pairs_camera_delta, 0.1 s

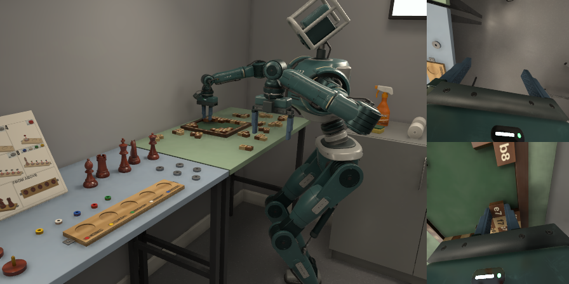R -35 -136 2126, -1 95 31, -85 -17 50, 28. L 192 -30 1266, -2 95 30, 84 18 -51, 110. Base. Camera 1373, 2 -95 -31

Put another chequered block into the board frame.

R: position x=+0 y=+2 z=+3 grip=-11 | base forward=+0 left=+0 turn_left=+0.0
